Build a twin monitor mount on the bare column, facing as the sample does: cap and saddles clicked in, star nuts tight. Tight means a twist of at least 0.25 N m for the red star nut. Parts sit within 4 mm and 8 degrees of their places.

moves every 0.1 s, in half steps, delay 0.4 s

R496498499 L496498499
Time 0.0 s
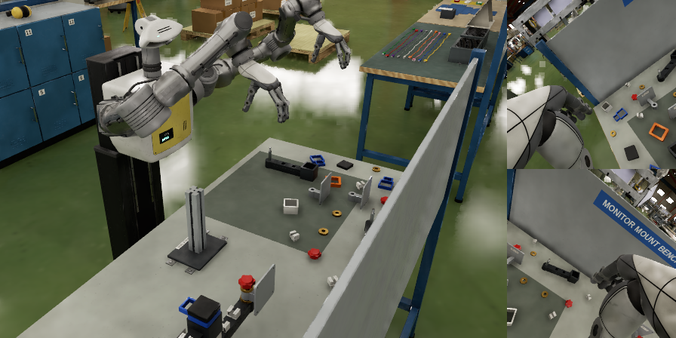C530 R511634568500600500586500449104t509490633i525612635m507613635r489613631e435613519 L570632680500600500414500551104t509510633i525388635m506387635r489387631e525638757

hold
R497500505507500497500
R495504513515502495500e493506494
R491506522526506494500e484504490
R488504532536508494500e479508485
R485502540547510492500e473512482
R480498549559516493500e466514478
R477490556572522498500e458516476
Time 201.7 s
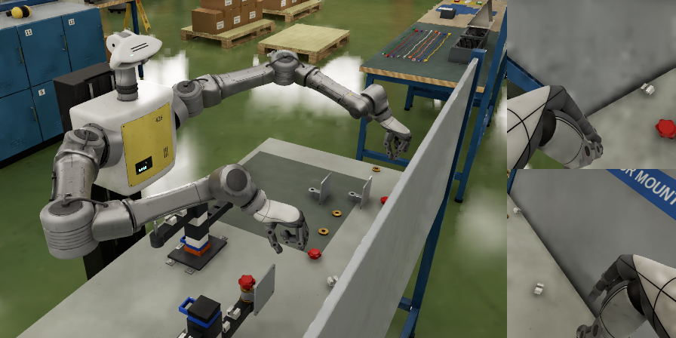C530 R528686481517598497598483496023t514522634i517577635m507547580r489543571e408648449 L630703630500600500407500537000t517460633i520447635m507453574r489455566e529638683

R572574543500482508500
R561570537501484506500
R547558527499488504500
R532550520500492502500
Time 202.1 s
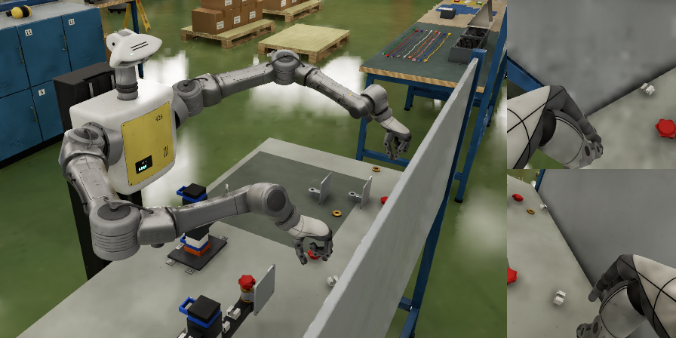C530 R547706493507600500599493514022t514524635i516578636m507547580r489543571e434657460 L630703630500600500407500537000t517460633i520447635m507453574r489455566e529638683

R516532510500496500500
R503512503
R499498498498500500500
hold
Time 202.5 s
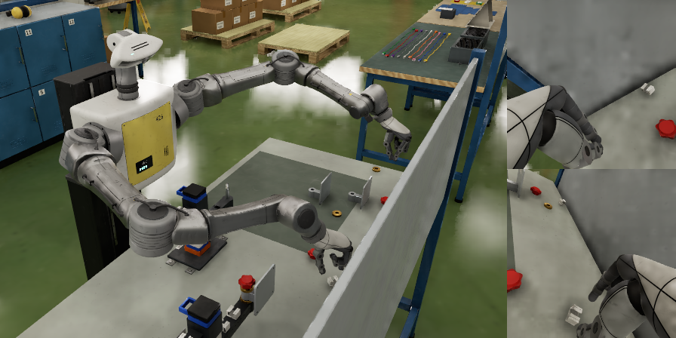C530 R558720500502600501597498524022t514524635i516578636m507547580r489543571e447663470 L630703630500600500407500537000t517460633i520447635m507453574r489455566e529637683

hold
R498506501
R496518501500498498500 Li500498500
R496524501
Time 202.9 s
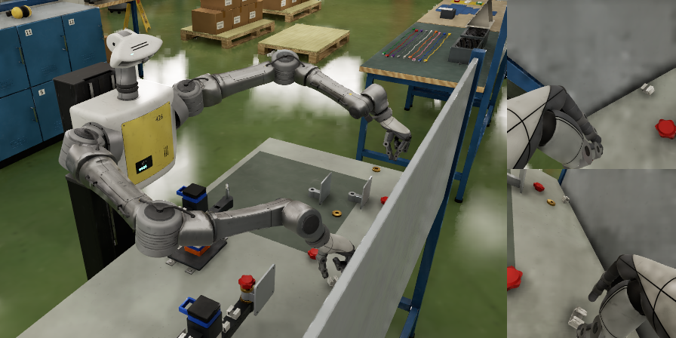C530 R559722500502600500597498524022t514524635i516578636m507547580r489543571e448664471 L630703630500600500407500537000t517460633i520447635m507453574r489455566e529637683

R496522499
R496518499
R496512499
hold
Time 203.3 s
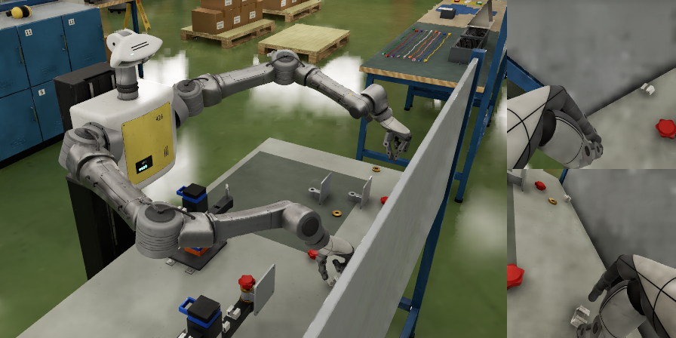C530 R559725501503600500597497525022t514524635i516578636m507547580r489543571e447666471 L630703630499600500407500537000t517460633i520447635m507453574r489455566e529637683

R498500500
hold
hold
R496498499
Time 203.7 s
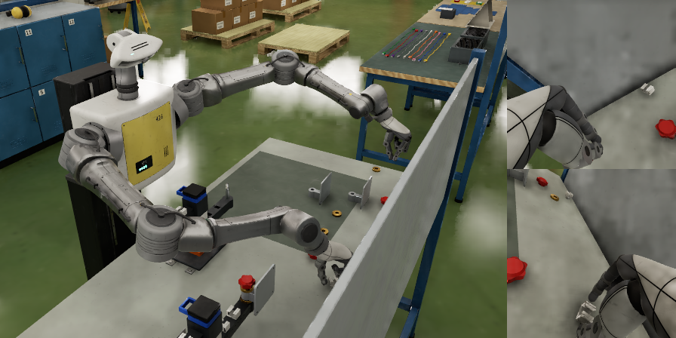C530 R559729501503600500597497525022t514524635i516578636m507547580r489543571e447668471 L630703630499600500407500537000t517460633i520447635m507453574r489455566e529637683

hold
hold
R495498497
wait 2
Rt501503500i500499500
Rt501507500i500495500
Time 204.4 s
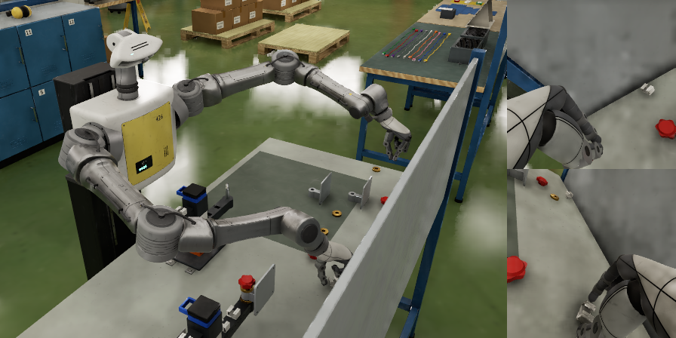C530 R558729500503600500597497525022t514524635i516578636m507547580r489543571e447668471 L630703630499600500407500537000t517460633i520447635m507453574r489455566e529637683

Rt501507500i500494500
Rt501506500i500494500
Rt501505500i500494500
Rt501505500i500494500
Rt501507498i501492498
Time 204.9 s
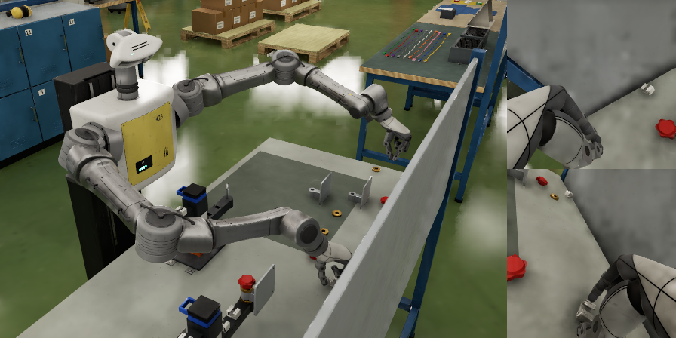C530 R558729500503600500597497525018t515527635i516576636m507547580r489543571e447668471 L630703630500600500407500537000t517460633i520447635m507453574r489455566e529637683

Rt502518494i503482494m500500497r500501498
Rt503527489i505473489r500500497
Rt503529489i504473489m500500496r500500497
Rt503529489i503472489m500500497r500500497
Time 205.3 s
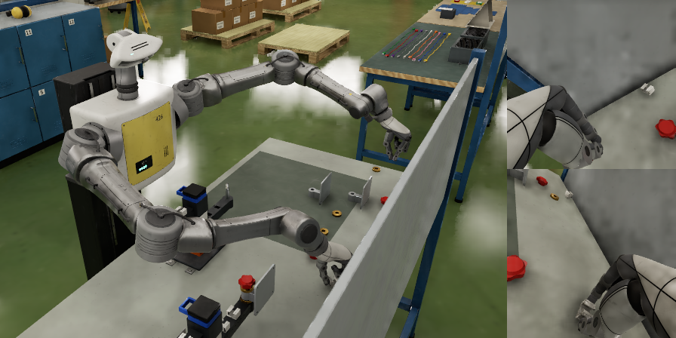C530 R558729500503600500597497525010t515532635i516571636m507547580r489543571e447668471 L630703630500600500407500537000t517460633i520447635m507453574r489455566e529637683

Rt503529489i503472488m500500497r500500497
Rt503529489m500500497r500501497
Rt503529489i505472489m500500497r500501497
R488488506500492500500t503529489m500500497r500501497
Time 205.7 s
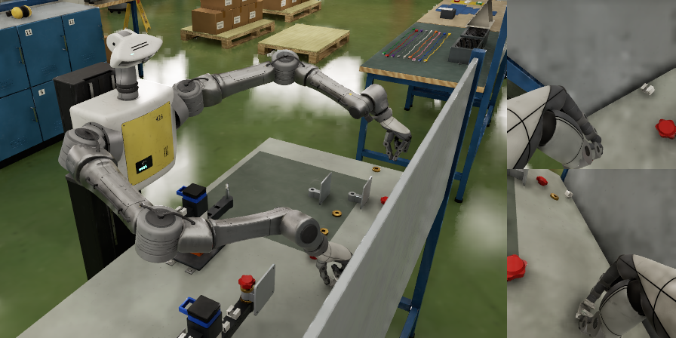C530 R558729500503600500597497525008t516533634i516569635m507547576r489544567e447668471 L630703630499600500407500537000t517460633i520447635m507453574r489455566e529637683

R475474513500482500500t503529489m500500497r500501497e493476488
R456464523500470500500t503529489m500500497
R439462531502458500500t503529489m500501497r500501498
R432462538502450500500t503529489
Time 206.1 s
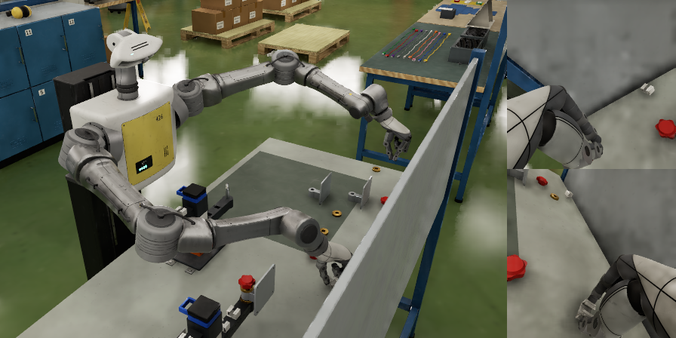C530 R558728501503600500596497527008t516533634i516569635m507547572r489545563e447668471 L630703630499600500407500537000t517460633i520447635m507453574r489455566e529637683

R429468541501448502500t503529489r500501499
R427470541501448502500t503529489m500501499
R427472541501446502500t503529489
R427474541501446502500t503529489
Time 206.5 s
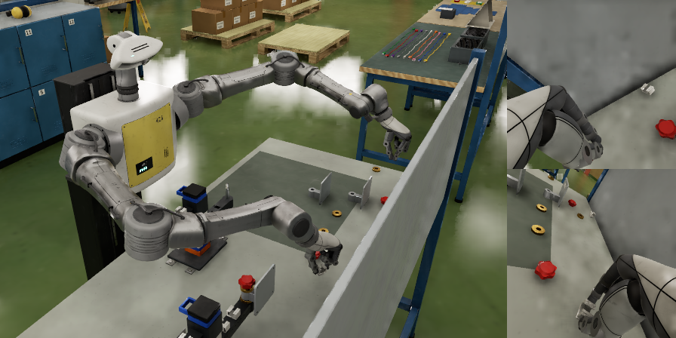C530 R548721506503600501587497549009t516533634i517569636m507548569r489546561e442663466 L630702630500600500407500538000t517460633i520447635m507453574r489455566e529638683

R427474541501446502500t503529489e497494497
R427476541501446502500t503529489e500494500
R427476539500448502500t503529489e500498500
R427478539501448502500t503529489e505500503
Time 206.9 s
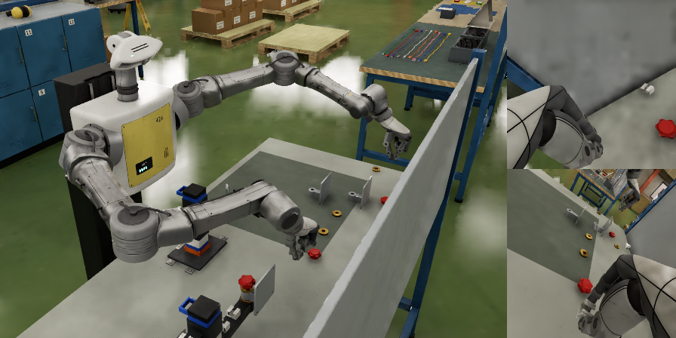C530 R533716515502600502561497579009t516533634i517569636m507549567r489547560e437661462 L630703630499600500407500537000t517460633i520447635m507453574r489455566e529638683

R427480541501446502500t503529489e511500507
R429480541500446502500t503529489e511500507
R427480541499448504500t503529489e516496510
R427480541501446504500t503529489e516498510
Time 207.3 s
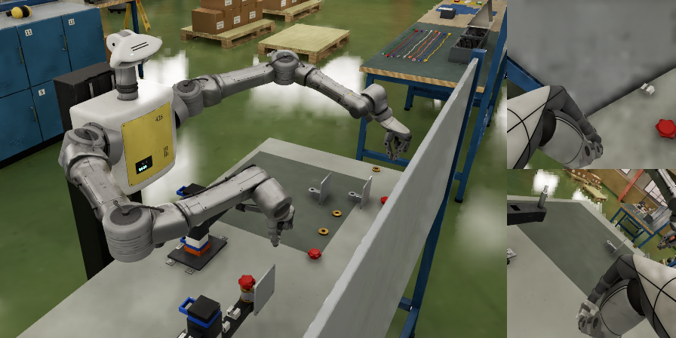C530 R516710524501600502521498598009t516533634i517569636m507549567r489547560e434659460 L630703630499600500407500537000t517460633i520447635m507453574r489455566e529638683

R427482541501446502500t503529489e520496513
R427484541500446502500t503529489e523498516
R427484541500446502500t503529489e523502516
R427484541500446502500t503529489e525500516
